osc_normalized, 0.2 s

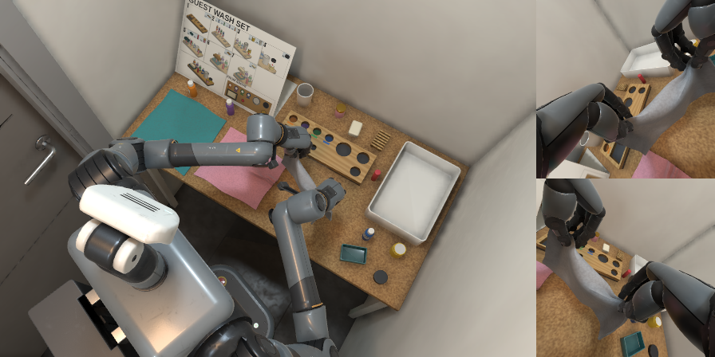R 504 -16 202, 0 0 -100, 100 4 0, 3, tips 15 37 123, 24 57 125, 6 57 125, -13 51 121. L 540 140 201, 0 1 -100, -92 38 0, 0, tips 17 -40 122, 24 -57 125, 6 -56 125, -13 -49 120. Base. Camera 123 -220 1408, 23 27 -93, 76 -64 0

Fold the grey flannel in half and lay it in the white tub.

[-0.067, 0.061, 0.050, 0.003, -0.001, -0.097, 1.00, 0.000, 0.000, 0.000, 0.000, 0.000, 0.000, 0.000, 0.000, 0.000, 0.000, 0.000, 0.000, 0.013, 0.029, 0.048, -0.009, 0.006, -0.134, 1.00, 0.000, 0.000, 0.000, 0.000, 0.000, 0.000, 0.000, 0.000, 0.000, 0.000, 0.000, 0.000, 0.000, 0.000, 0.000]
